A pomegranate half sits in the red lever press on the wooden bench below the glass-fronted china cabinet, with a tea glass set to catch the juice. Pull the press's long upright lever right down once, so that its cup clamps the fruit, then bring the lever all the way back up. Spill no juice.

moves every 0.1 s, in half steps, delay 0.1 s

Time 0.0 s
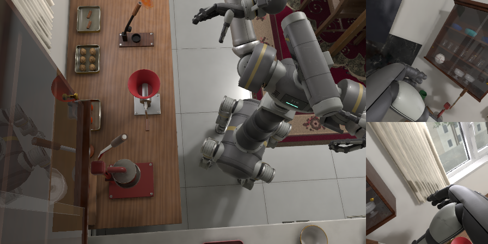C572 R530699386441539430423499564081t513490603i518589604m503590605r489590602l476588586e555729462 L616698312412530536539506592080t513510603i518411604m503411605r489410602l476412586e705745283

hold
R495502495500498500500t500503501i500497501m500496500r500496500l500497501
R487506490502496502500t500507501i500493501m500493500r500493500l500495503
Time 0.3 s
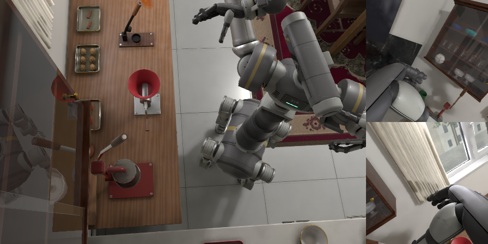C572 R529699385441539429423499564081t513490603i518589604m503589605r489589602l476587586e555729462 L616698312412530536539506592080t513510603i518411604m503411605r489410602l476412586e705745283

R472516480501492506500t500510501i500490501m500490500r500490500l500493504
R456524468503488510500t500511500i500489500m500489500r500489500l500494503
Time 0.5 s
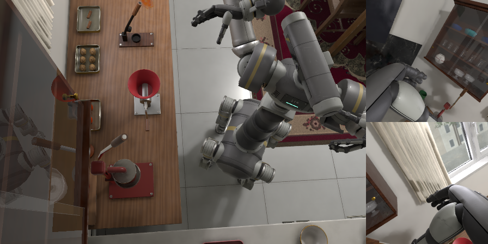C572 R528700384442539429422497562078t513494604i518584606m503585605r490585602l476585588e554729462 L616698312412530536539506592080t513510603i518411604m503411605r489410602l476412586e705745283

R441532456502484512500t500506500i500496500m500498500r500494500
R430536448504482513500t500509501i500496501m500497500r500495500l501495502
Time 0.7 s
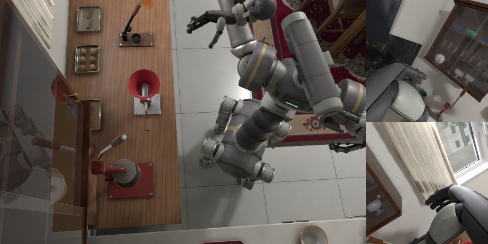C572 R521703379445536425418492557063t513502604i518577605m503578605r490577602l476580590e545734461 L616698312412530536539506592080t513510603i518411604m503411605r489410602l476412586e705745283

R427538444504480515500t500502500i500499500r500499500l501495502
R427540442504480515500t500503500i500497500m500495500r500497500
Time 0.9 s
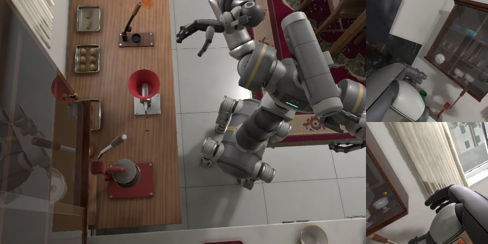C572 R513708372449535422414487550059t513505605i518576606m503578605r490576602l477577591e536739458 L616698312412531536539506592080t513510603i518411604m503411605r489410602l476412586e705745283

R427540442504480515500m500495500l500498501
R429540442504480517500t500502500i500501500m500499500e441564474
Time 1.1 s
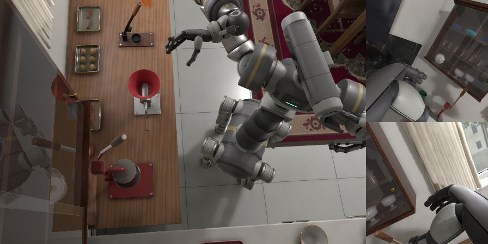C572 R507711367452534419412483545057t513505605i518575606m503576605r490575602l477575592e532743456 L616698312412531536539506592080t513510603i518411604m503411605r489410602l476412586e705745283

R429540440504478517500t501515499i500494500m500497500e462556483
R432538438506480515500t500500499i500500499m500499500e475538489
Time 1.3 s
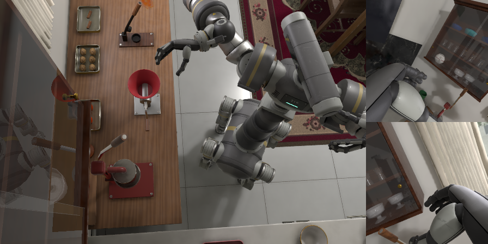C572 R499715361456532416410476537056t513506605i518575606m503574605r490574602l477575592e525750453 L616698312412531536539506592080t513510603i518411604m503411605r489410602l476412586e705745283

R432538438506480515500t500502500i500499500m500498500
R432540436504480515500t499492500
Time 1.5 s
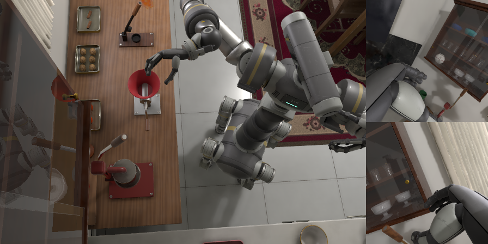C572 R490720352463532413409469528050t513510604i518573605m503573605r490574602l477575592e521755451 L616698312412530536539506592080t513510603i518411604m503411605r489410602l476412586e705745283

R434540435502480514500
R437538431504480515500
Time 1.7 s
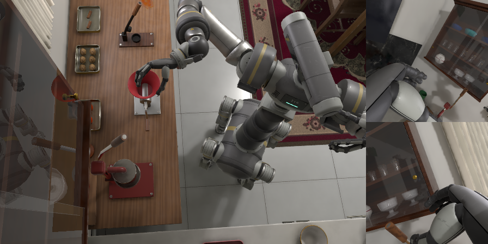C572 R485723347466531411409465522052t513508605i518573606m503573605r490574602l477575592e520756451 L616698312412530536539506592080t513510603i518411604m503411605r489410602l476412586e705745283

R441538427504484513500
R446538424503486510500m500501500
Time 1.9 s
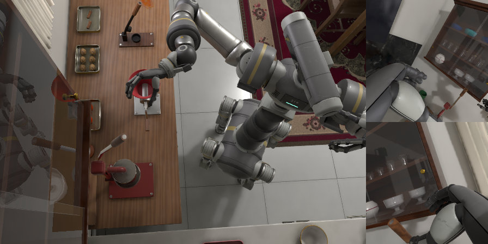C572 R479727339471531409410460515054t512506604i518573606m503572605r490574602l477575592e517758448 L616698312412531536539506592080t513510603i518411604m503411605r489410602l476412586e705745283

R452536423501490506500
R458532426501494504500
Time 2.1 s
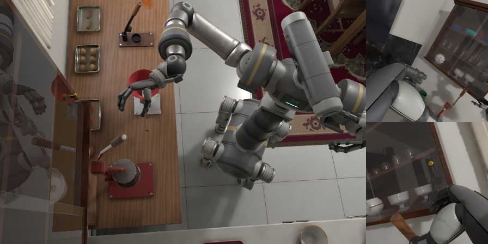C572 R473732330475531408410457510055t512506604i518573606m503573605r490574602l477575592e513759443 L616698312412530536539506592080t513510603i518411604m503411605r489410602l476412586e705745283

R467526431
R476524438500498502500
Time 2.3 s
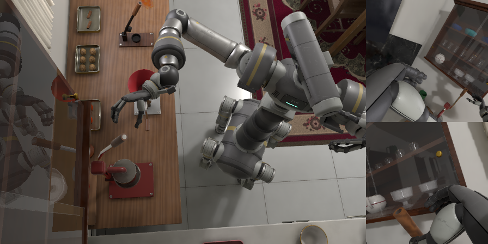C572 R469735322476531408411455508055t512506604i518573606m503573605r490574602l477575592e508761436 L616698312412531536539506592080t513510603i518411604m503411605r489410602l476412586e705745283

R485518449
R487514460
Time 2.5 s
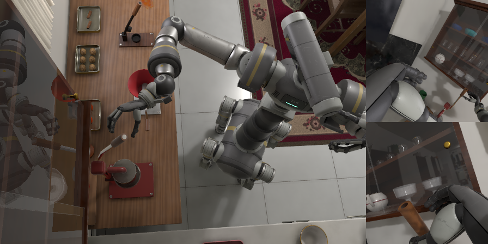C572 R466738315477531408411455507055t512506604i518573606m503573605r490574602l477575592e504765427 L616698312412531536539506592080t513510603i518411604m503411605r489410602l476412586e705745283

R492508471
R496506481
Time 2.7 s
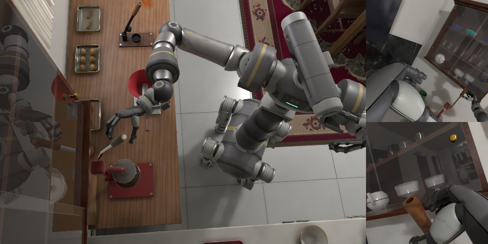C572 R465739311477531408411455507055t512506604i518573606m503573605r490574602l477575592e502766423 L616698312412531536539506592080t513510603i518411604m503411605r489410602l476412586e705745283

R497502492
hold
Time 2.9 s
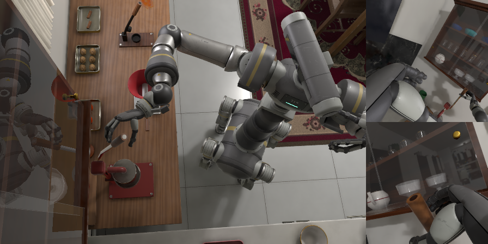C572 R465739310477530408411455508055t512506604i518573606m503573605r490574602l477575592e502766422 L616698312412531536539506592080t513510603i518411604m503411605r489410602l476412586e705745283

hold
hold
R500500498t500502500m500498500r500498500l500499500
